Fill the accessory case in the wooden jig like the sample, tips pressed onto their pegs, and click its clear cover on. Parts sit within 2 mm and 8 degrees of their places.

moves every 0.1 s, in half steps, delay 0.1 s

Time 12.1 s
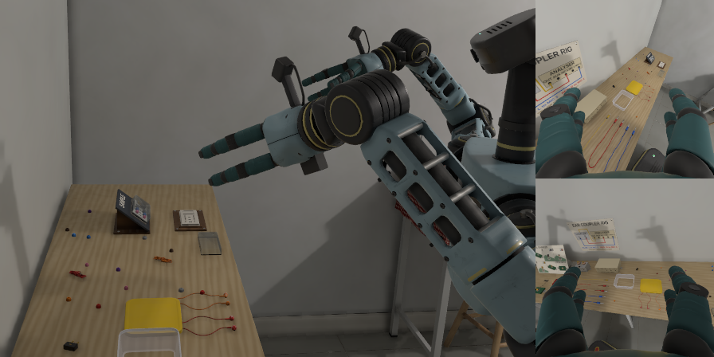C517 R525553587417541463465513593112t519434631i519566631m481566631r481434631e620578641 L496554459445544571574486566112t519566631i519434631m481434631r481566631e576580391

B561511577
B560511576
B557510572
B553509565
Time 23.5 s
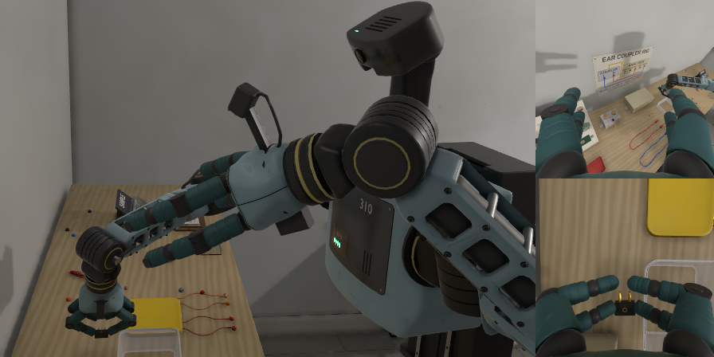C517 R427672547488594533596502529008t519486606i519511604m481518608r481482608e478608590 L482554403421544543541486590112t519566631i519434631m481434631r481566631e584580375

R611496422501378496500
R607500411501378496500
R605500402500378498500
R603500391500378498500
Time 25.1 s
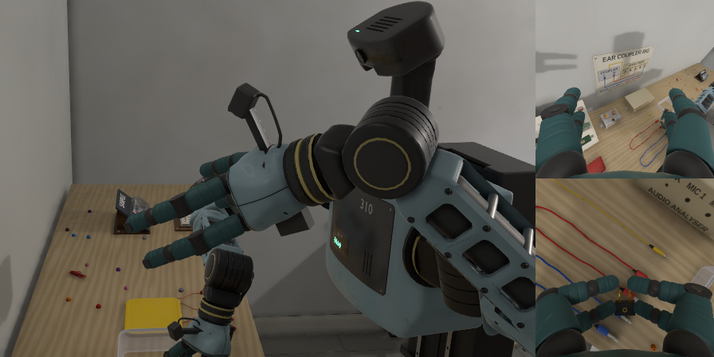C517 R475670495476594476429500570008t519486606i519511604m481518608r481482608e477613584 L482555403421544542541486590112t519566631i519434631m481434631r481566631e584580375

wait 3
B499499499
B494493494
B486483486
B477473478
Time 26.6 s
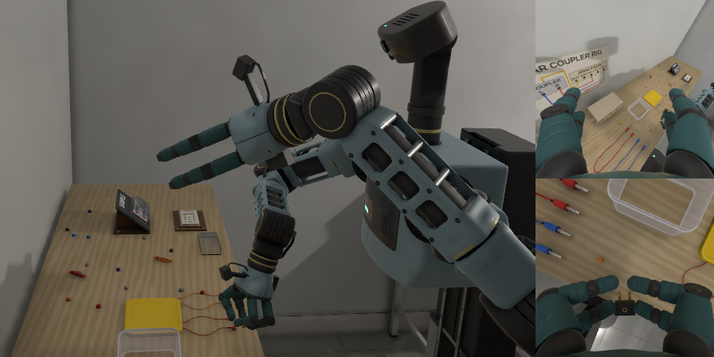C517 R495670555471594481445500583008t519486606i519511604m481518608r481482608e514613642 L483554464431544558558486580112t519566631i519434631m481434631r481566631e577580415

B479475478
B488486487
B496494495
B503495499
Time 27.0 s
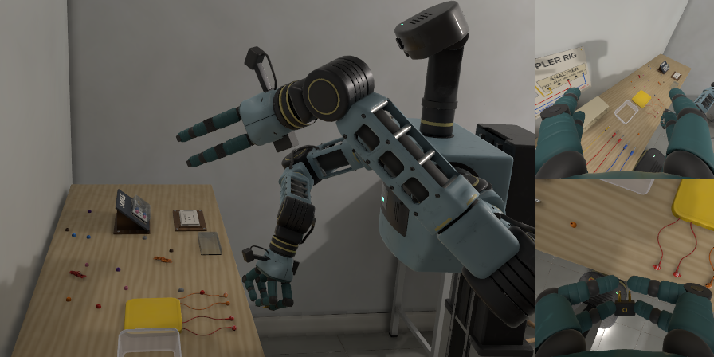C517 R504670574470594483450500587008t519486606i519511604m481518608r481482608e529613658 L486554484435544562563487576112t519566631i519434631m481434631r481566631e576580428

B507491498
B510484495
B513478492
B517472490
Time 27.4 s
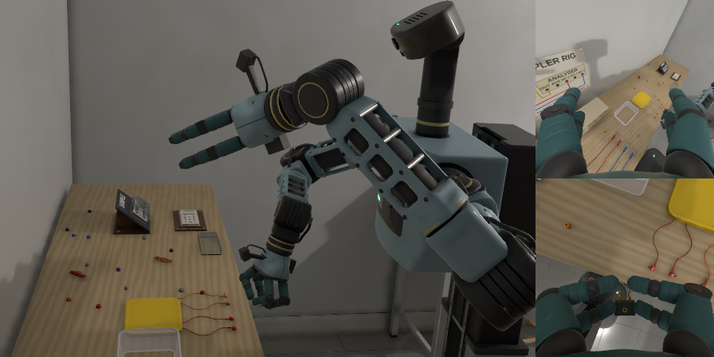C517 R501670576470594484451499587008t519486606i519511604m481518608r481482608e527613662 L482555485435544563564486576112t519566631i519434631m481434631r481566631e572580432

B520467489
B523462488
B526457486
B528453484
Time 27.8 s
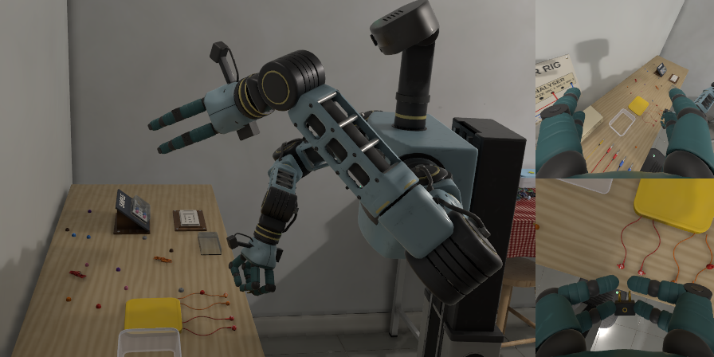C517 R493670593469594484454500589008t519486606i519511604m481518608r481482608e522613677 L472555503437544565566486574112t519566631i519434631m481434631r481566631e560580445

B530448482
B533445481
B535441480
B536439480
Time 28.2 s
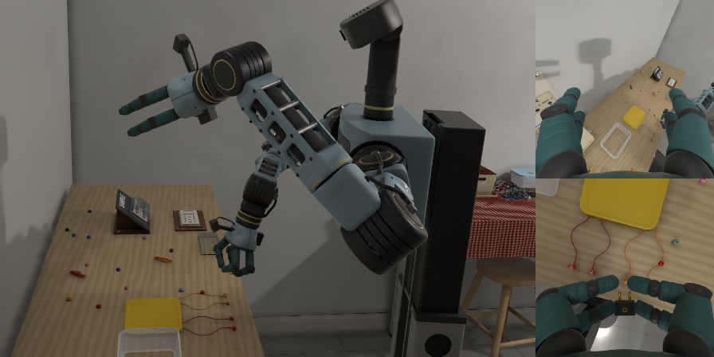C517 R482670618469594486458500591008t519486606i519511604m481518608r481482608e515613700 L456555529441544568570486570112t519566631i519434631m481434631r481566631e541580467

B537437479
B538435478
B539434477
B539433477
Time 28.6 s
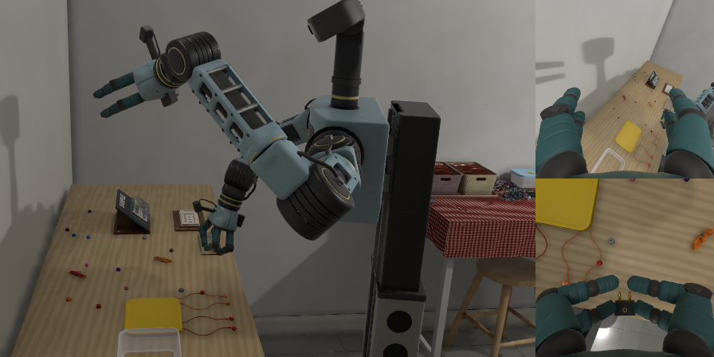C517 R469670649468594488464500593008t519486606i519511604m481518608r481482608e507613730 L438555562445544571574486566112t519566631i519434631m481434631r481566631e519580495

B539433477
B539433478
B539435478
B538437479
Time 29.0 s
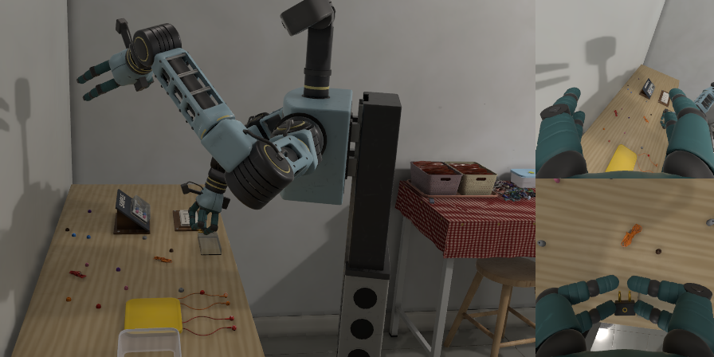C517 R458671684467594490470500595008t519486606i519511604m481518608r481482608e500613761 L421555599450544574578486561112t519566631i519434631m481434631r481566631e498580527

B536439479
B535441480
B533444481
B531447483
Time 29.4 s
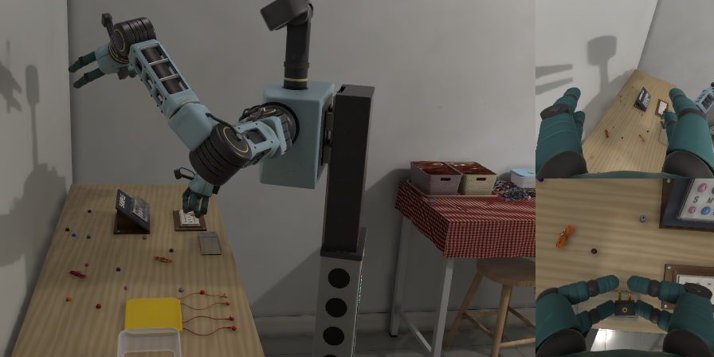C517 R449671716467594492476500597008t519486606i519511604m481518608r481482608e496613791 L407555634454544577581486556112t519566631i519434631m481434631r481566631e480580557

B529451484
B527456485
B524461486
B520466488
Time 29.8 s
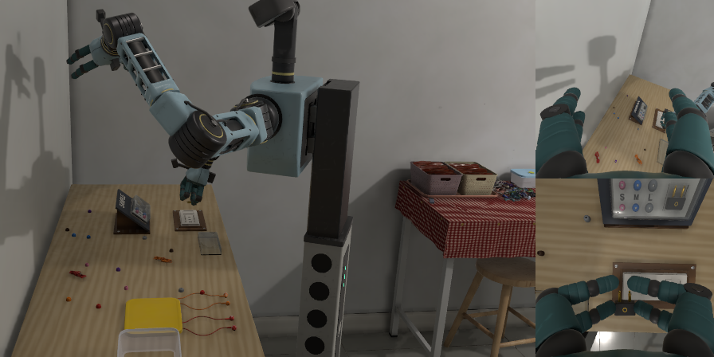C517 R443671743466594493480500598008t519486606i519511604m481518608r481482608e494613815 L398554663458544579584486552112t519566631i519434631m481434631r481566631e467580582

B517471490
B514477492
B511482494
B507488496
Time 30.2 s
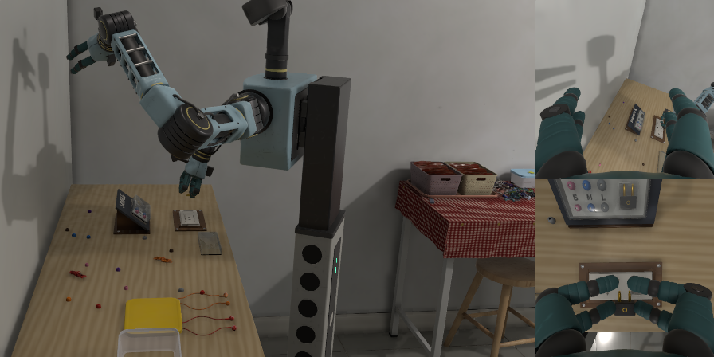C517 R441671759466594494483500599008t519486606i519511604m481518608r481482608e494613830 L393554681460544580586486550112t519566631i519434631m481434631r481566631e459580598

B504494498
hold
hold
hold
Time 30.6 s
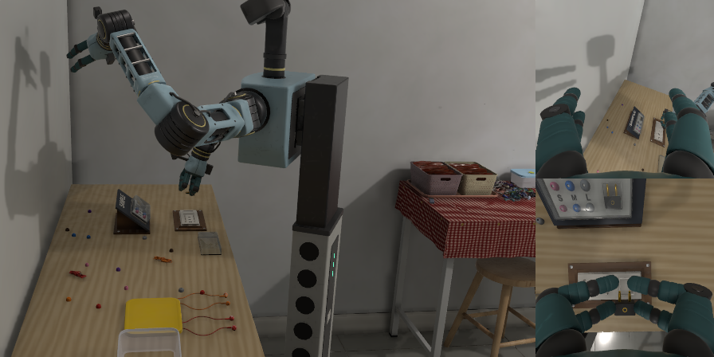C517 R440671763466594494484500599008t519486606i519511604m481518608r481482608e494613834 L391554685461544581586486549112t519566631i519434631m481434631r481566631e457580602

hold
hold
hold
hold
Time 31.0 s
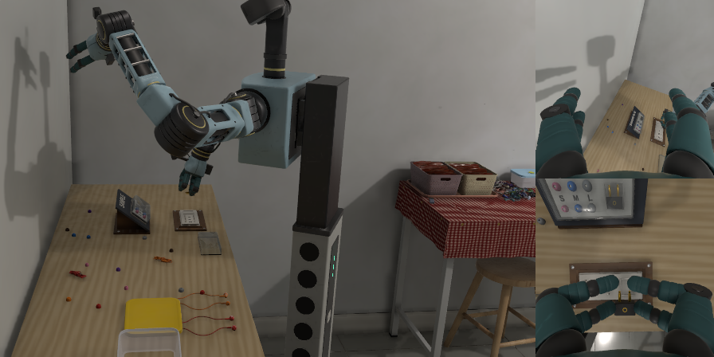C517 R440670763466594495484500599008t519486606i519511604m481518608r481482608e494613834 L391555684461544581586486549112t519566631i519434631m481434631r481566631e457580602

hold
hold
hold
hold
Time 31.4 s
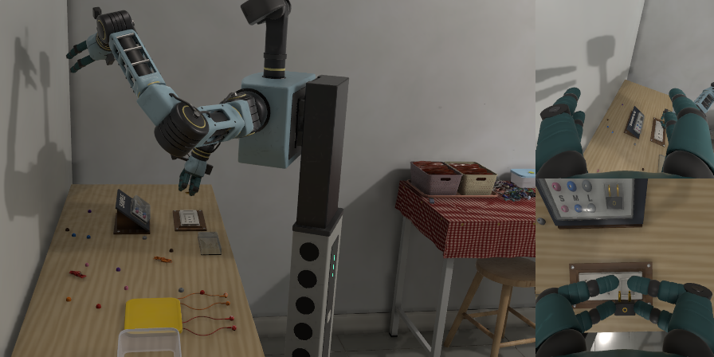C517 R440670763466594495484500599008t519486606i519511604m481518608r481482608e494613834 L391555685461544581586486549112t519566631i519434631m481434631r481566631e457580602

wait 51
R502504500
R501522504500498500500
R501546506
R500562508500496500500
R502566509
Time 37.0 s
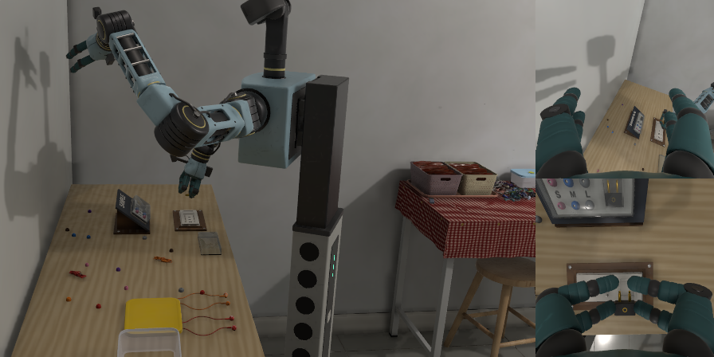C517 R440674763466594495483500599008t519486606i519511604m481518608r481482608e494614834 L391555684461544581586486549112t519566631i519434631m481434631r481566631e457580602

R503548507
hold
hold
hold
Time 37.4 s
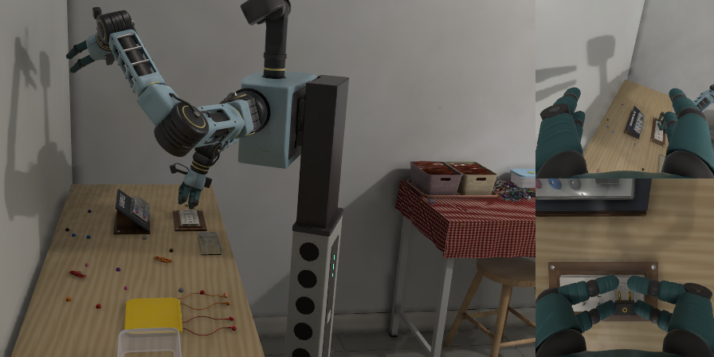C517 R440682764466594494482500598008t519486606i519511604m481518608r481482608e495616833 L391555685461544581586486549112t519566631i519434631m481434631r481566631e457580602

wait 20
R500506502
R496514501500502500500
R496520501
R498522500
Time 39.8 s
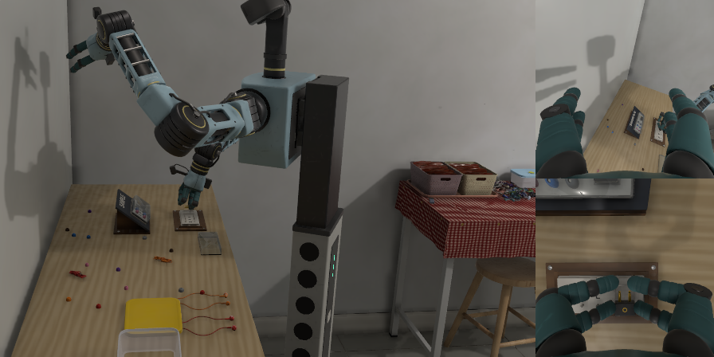C517 R439683765466594494482500598008t519486606i519511604m481518608r481482608e495617833 L391555685461544581586486549112t519566631i519434631m481434631r481566631e457580602

R502518500
R504512499
R504506501
R504502501
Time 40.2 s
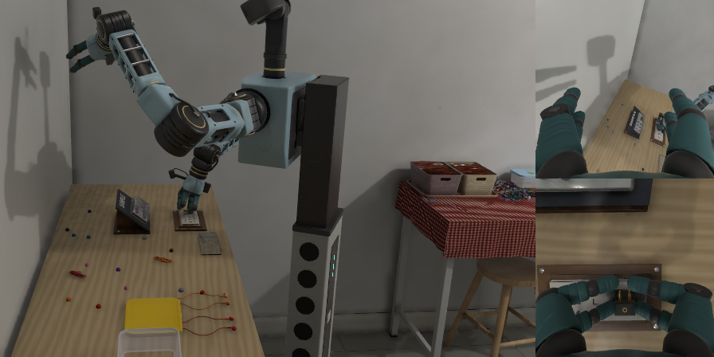C517 R439687764466594494483500599008t519486606i519511604m481518608r481482608e495618832 L391555685461544581586486549112t519566631i519434631m481434631r481566631e457580602

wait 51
R504500501t500499500i500501501m500492496r500508496
R504498501t500496501i500506503m500498499r500503499
Rt500491503i500512505m500504501r500496501
R502496502t500490503i500514505m500507502r500493502
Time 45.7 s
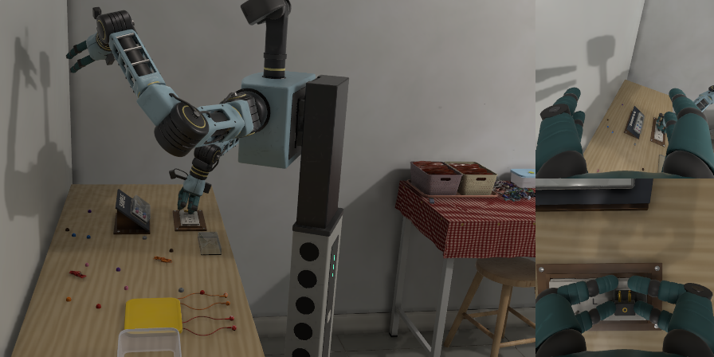C517 R439687764466594494483500599010t519485606i519512605m481519608r481481608e495618832 L391555684461544581586486549112t519566631i519434631m481434631r481566631e457580602

R502488502m500507502r500493502
R502474500t500496501r500493502
R504456491500494500500m500502500r500497500
R505446477500484498500i500501500r500499500
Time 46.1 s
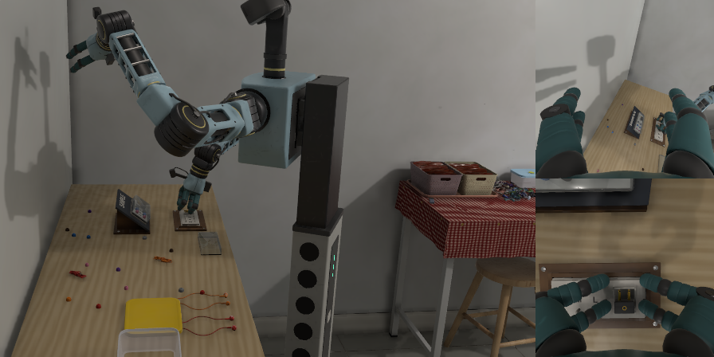C517 R439685764466594494483500599033t519475609i519525610m481525610r481475610e496617832 L391555685461544581586486549112t519566631i519434631m481434631r481566631e457580602

R507450440501458494500r500500499
R507464401502430492500
R501480365504404489500
R493492345507386487500
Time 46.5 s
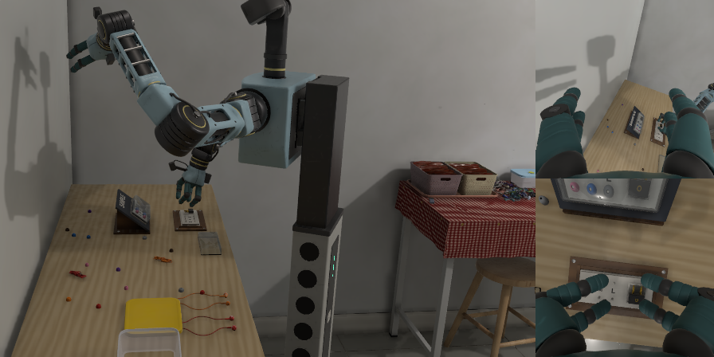C517 R440677756470595489464500593034t519475610i519525610m481525609r481475609e490616830 L391555685461544581586486549112t519566631i519434631m481434631r481566631e457580602

R475498341511378488500
R460502346512374490500r500499501
R438506362514374493500
R422512379513376495500
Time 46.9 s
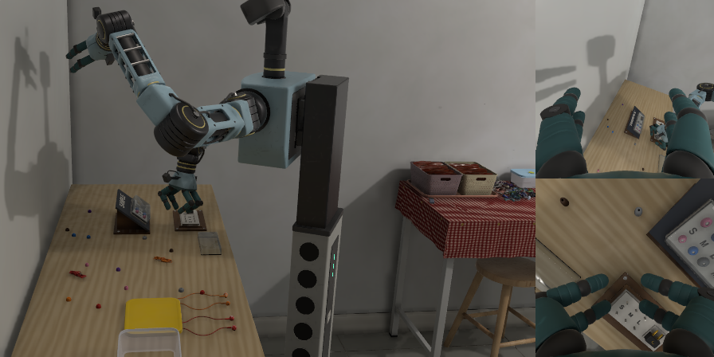C517 R438677731488597481414499551034t519475610i519525610m481525609r481475609e470616813 L391555684461544581586486549112t519566631i519434631m481434631r481566631e457580602

R413524403513384499500
R416536426510398502500
R434538453505424503500
R458532475503452503500
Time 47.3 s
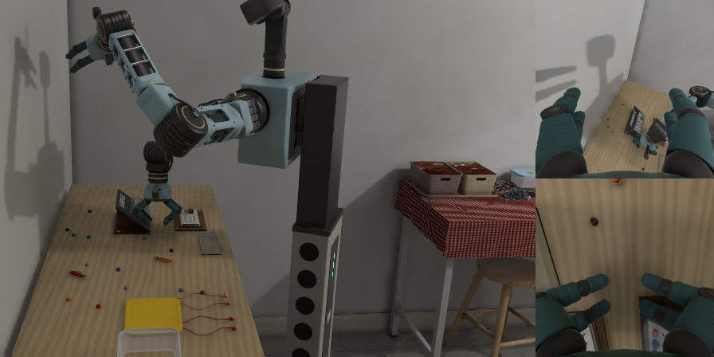C517 R425681712503599486401501485034t519475610i519525610m481525609r481474610e458611787 L391555684461544581586486549112t519566631i519434631m481434631r481566631e457580602

R479520491
hold
R498504502499498504500
hold
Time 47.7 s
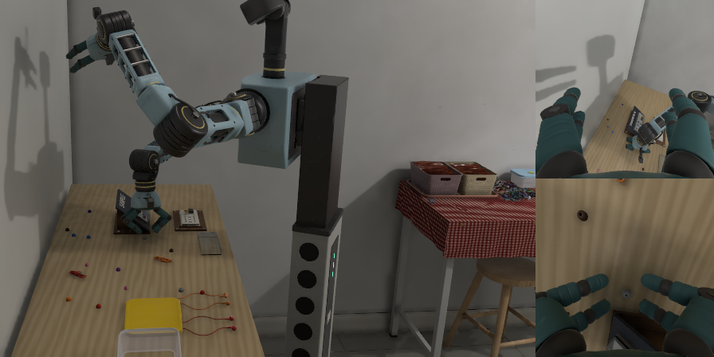C517 R419685709505599489406501465034t519475610i519525610m481525609r481474610e457611778 L391555684461544581586486549112t519566631i519434631m481434631r481566631e457580602

hold
hold
R502510498500500500500t500504499i500496499m500495499r500504499
R502520498
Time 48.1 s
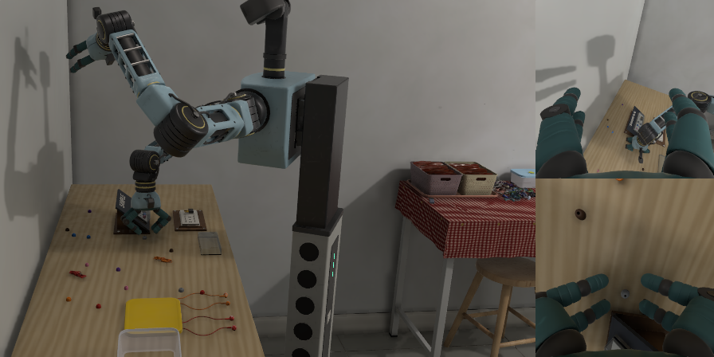C517 R419685709504599489407500464034t519475610i519525610m481525609r481474610e457612778 L391555684461544581586486549112t519566631i519434631m481434631r481566631e457580602

R503530497t500504500i500496500m500495500
R502530498t500501500i500499499m500499500
R502526500t500503499i500495498m500496498r500505498
R502518500t500501499i500498499m500498499r500502499
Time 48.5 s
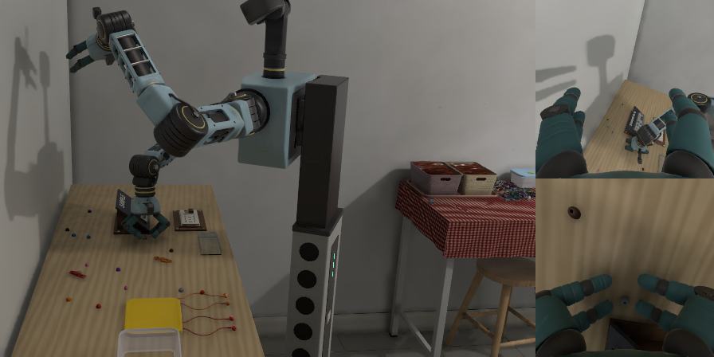C517 R419690708504599489407500464026t519479609i519522609m481521609r481478609e458613776 L391555684461544581586486549112t519566631i519434631m481434631r481566631e457580602

Rt500503499i500495498m500495498r500505498
Rt500500501i500501501m500501501r500500501
Ri500501501
hold
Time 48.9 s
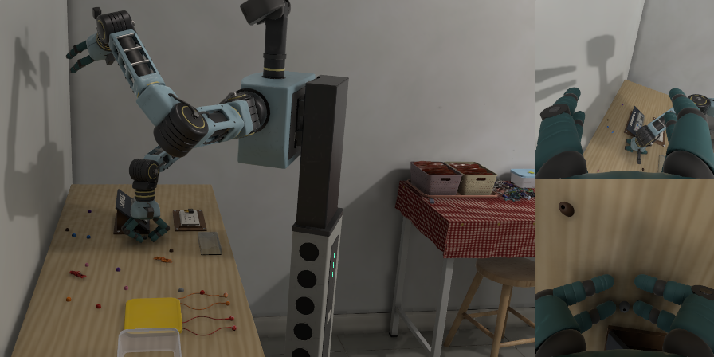C517 R419692708504599489407500464022t519481609i519519608m481518608r481481608e458614775 L391555684461544581586486549112t519566631i519434631m481434631r481566631e457580602

hold
Rr500498501
hold
R503500503
hold
Rr500498501
hold
Rm500501501
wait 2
R502498502t500505500i500495501m500496501r500504501
R502496502
Rt500505500i500495500m500495500r500505500
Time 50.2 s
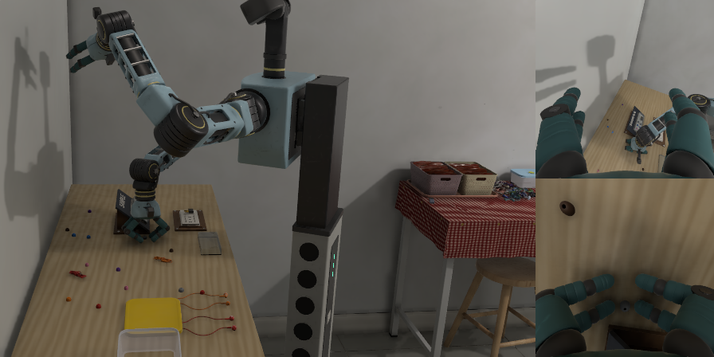C517 R419692709504599489407500464019t519483609i519518609m481518609r481481609e458614775 L391555684461544581586486549112t519566631i519434631m481434631r481566631e457580602

Rt500505500i500495500m500495500r500505500
Rt500505500i500495500m500495500r500505500
Rt500505500i500495500m500495500r500505500
Rt500505500i500495500m500495500r500505500
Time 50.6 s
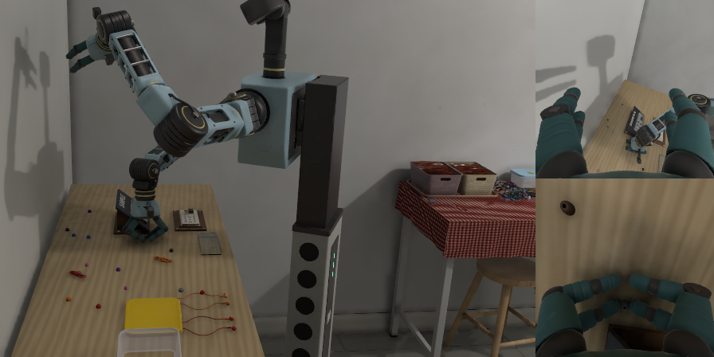C517 R419692709504599489407500464007t519489609i519512609m481513609r481487609e458614775 L391555684461544581586486549112t519566631i519434631m481434631r481566631e457580602

Rt500505500i500495500m500495500r500505500
Rt500505500i500495500m500497500r500503500
Rt500500499i500499499m500499499r500501499
Rt500501498i500498497m500497497r500503497
Ri500499498
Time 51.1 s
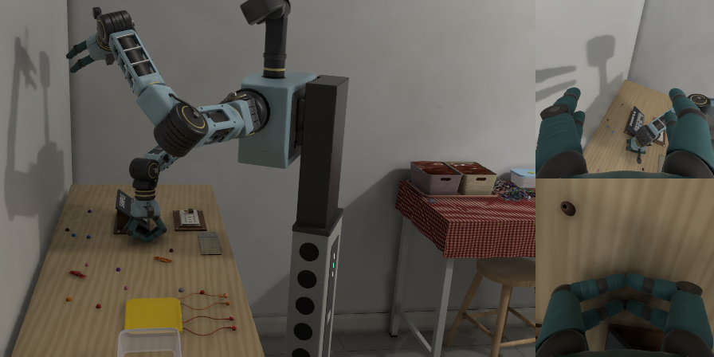C517 R419692709504599489407500464000t519494609i519508609m481510610r481490610e458614775 L391555684461544581586486549112t519566631i519434631m481434631r481566631e457580602

R502498502i500498498
R502494502t500500499i500499499
R505488503500502500500r500502499
R510480502500504500500r500502499
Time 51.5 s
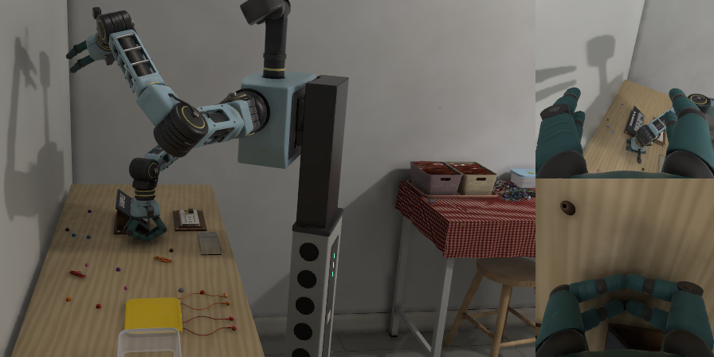C517 R419691709504599489407500464000t519494608i519507608m481509609r481490609e458614775 L391555684461544581586486549112t519566631i519434631m481434631r481566631e457580602

R525472507498510500500t500501500m500498499
R544466514496520499500
R568464525494530499500
R586466537492540498500e518508594
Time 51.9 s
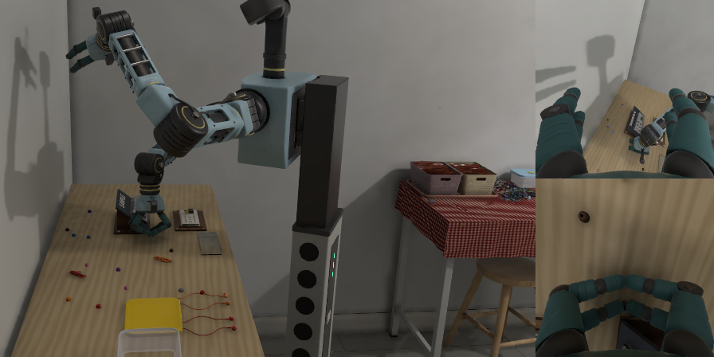C517 R423687710503599487404499471000t519494608i519507608m481509609r481490609e457613780 L391555684461544581586486549112t519566631i519434631m481434631r481566631e457580602

R597472554492548498500
R596478568492552498500
R586486584492552498500
R571492597490552498500
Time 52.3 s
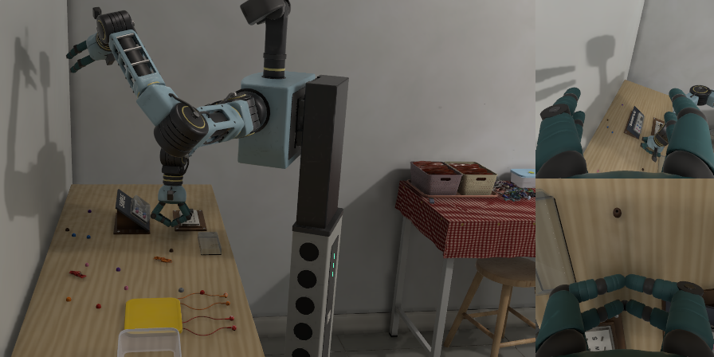C517 R438682719499598482400498498000t519494608i519507608m481509609r481491609e461614798 L391555684461544581586486549112t519566631i519434631m481434631r481566631e457580602

R554498610490552498500
R540500617492552498500
R526504616494550499500
R512508607494544501500
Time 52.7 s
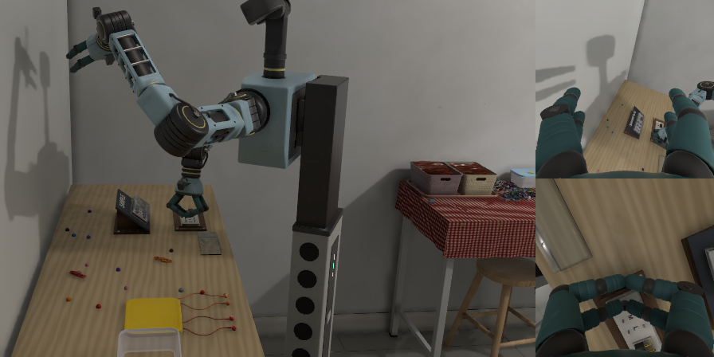C517 R446681737493597478404499527000t519494608i519507608m481509609r481491609e473614818 L391555685461544581586486549112t519566631i519434631m481434631r481566631e457580602

R504512585496534501500
R500510555498522502500
R500508531500512500500
hold
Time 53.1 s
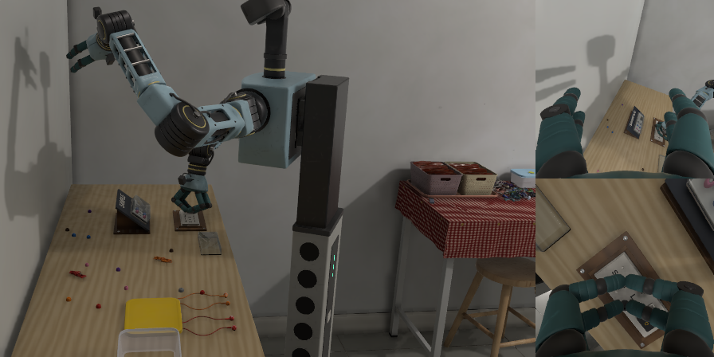C517 R446683750488597477411500545000t519494608i519507608m481509609r481491609e484612829 L391555685461544581586486549112t519566631i519434631m481434631r481566631e457580602

R501502504500502500500
hold
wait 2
R504502501
R504506499
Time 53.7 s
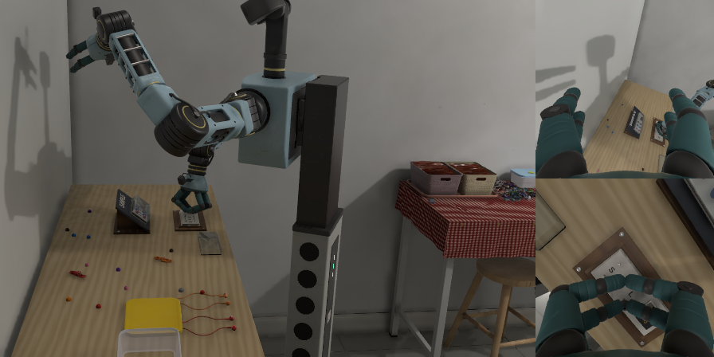C517 R446684751488597477411500546000t519494608i519507608m481509609r481490609e485612830 L391555684461544581586486549112t519566631i519434631m481434631r481566631e457580602

R504508499
R502510500
R502512500
R502516500
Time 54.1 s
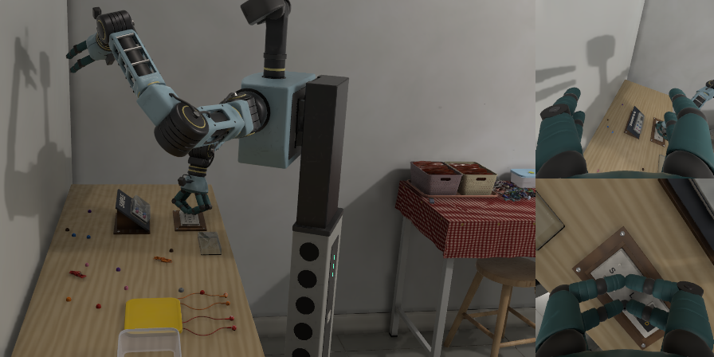C517 R446685750488597477411500546000t519494608i519507608m481509609r481490609e485612830 L391555684461544581586486549112t519566631i519434631m481434631r481566631e457580602

R502518500
R502518500
hold
R503510503
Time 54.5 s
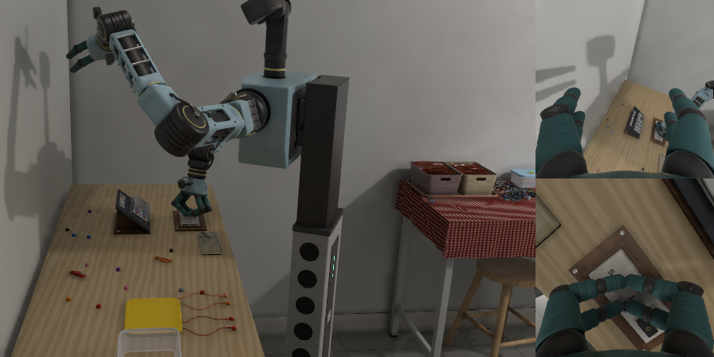C517 R446687750488597477411500546000t519494608i519507608m481510609r481490608e485613829 L391555684461544581586486549112t519566631i519434631m481434631r481566631e457580602

hold
hold
R503500503t500499500i500501500m500499500r500501500 L503506505498500500500t500488500i500512500m500512500r500488500
R503494503t500495500i500505500m500503500r500497500 L501518506496498499500
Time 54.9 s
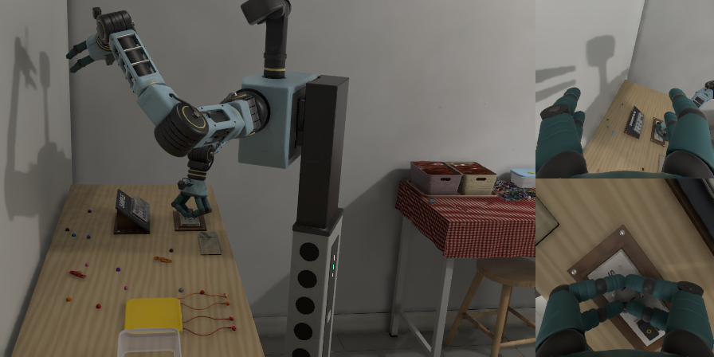C517 R446687750488597477411500546000t519494608i519507608m481509608r481490608e485614829 L391555684461544581586486549112t519566631i519434631m481434631r481566631e457580602

R503478503t500490501i500509501m500507501r500493501 L497540514491494496500t500489500i500511500m500511500r500489500
R503458505t500489501i500510501m500508500r500491501 L492560519485488493500t500489499i500510499m500510499r500490499
R502432511498506500500 L486584528476482489500t500489498i500511500m500511500r500489500
R501418525498514502500m500504500 L483606533470478485500t500489494i500511496m500511496r500489496
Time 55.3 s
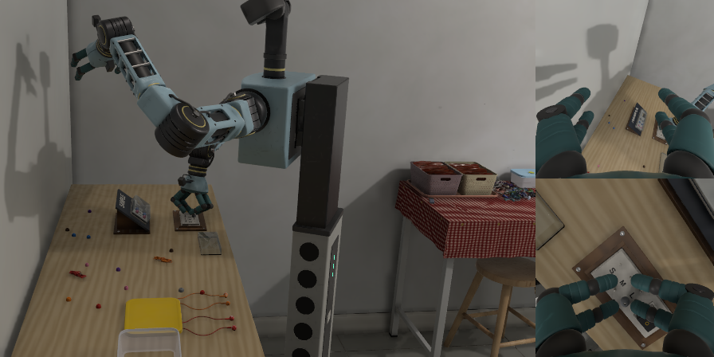C517 R446683751488597477411500546016t519484609i519516609m481516609r481484609e486612830 L390562686459549577583487553085t519550631i519449631m481449631r481551631e457580602

R501424562498538502500r500499500 L477630538467474481500t500485485i500512489m500512489r500488489
R501444600495560503500 L477646538468474479500t500484484i500516484m500516484r500484484
R501468637495582505500 L477662538466472478500t500487486i500515484m500515484r500485484
R502486662494596507500 L479674539466474476500t500491491i500511488m500511488r500489488
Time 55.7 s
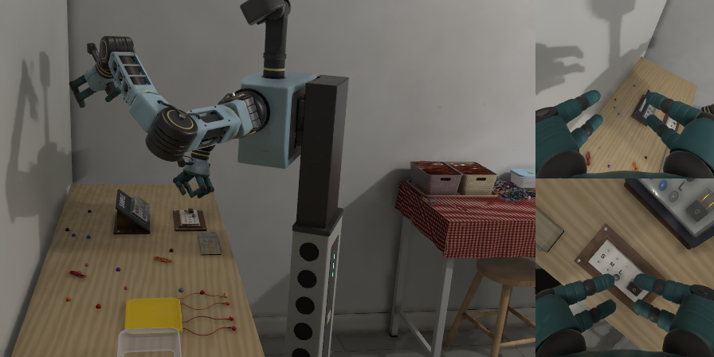C517 R446672761482596478424500565021t519481609i519518609m481518609r481481609e492606836 L385584692456567560574488567049t519531616i519465620m481465620r481535620e451583605

R505496675496604507500 L479686539468472477500t500492495i500508491m500508491r500492491
R508498680496606509500 L478694536469472475500t500496498i500508495m500508495r500492495
R510498680498606510500 L478698534471472473500t500498499i500507497m500507497r500493497e444558561
R512498681500606510500 L478698534471472471500t500498499i500503499m500503499r500497499
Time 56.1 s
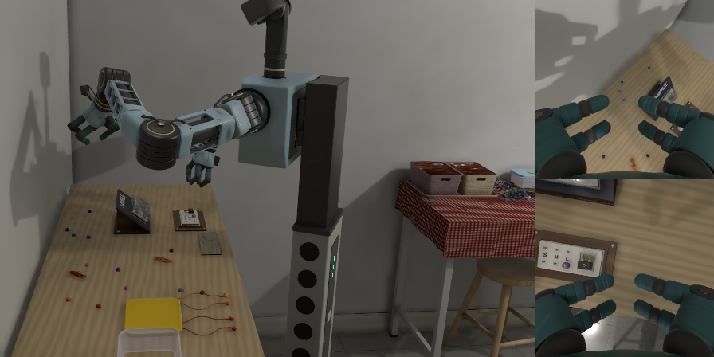C517 R445670790468594490473501596021t519481609i519518609m481518609r481481609e514598845 L381616698459582540561491579030t519522610i519476610m481476610r481524610e443591611

R516498680502606509500 L478696534471474471500i500501499m500501499r500499499
R517498678504604509500 L478692534474474470500t500496499i500504498m500504498r500496498
R519498666506598510500 L481682533474474470500t500499500i500502499m500502499r500498499
R519498649507588508500 L481670533476472468500t500498499i500505498m500505498r500495498
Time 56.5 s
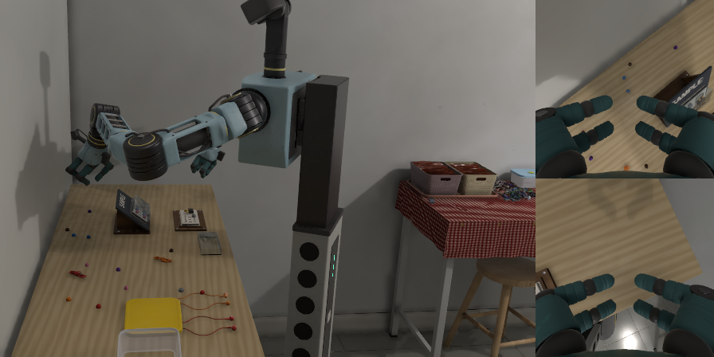C517 R447670820464592512533501594021t519481609i519518609m481518609r481482609e529590845 L377648703471593522547494588024t519520609i519480608m481480608r481520608e434602624

R517498610505566505500 L481654531478472469500t500501501i500499501m500499501r500501501
R512498568503542503500 L481636531480474469500i500499501m500499501r500501501
R505498532503522503500 L484614525483478474500
L487592522487482477500
